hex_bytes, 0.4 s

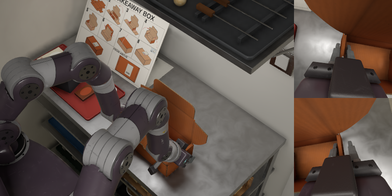R 133 1270 854, 45 79 42, 69 -1 -72, 33. L -16 1271 1006, 44 79 43, 70 1 -71, 22. Base. Camera 1311, 0 75 66, 100 0 0

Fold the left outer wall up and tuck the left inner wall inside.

800800800800800800A6B7EF801812800800801D0C800800800
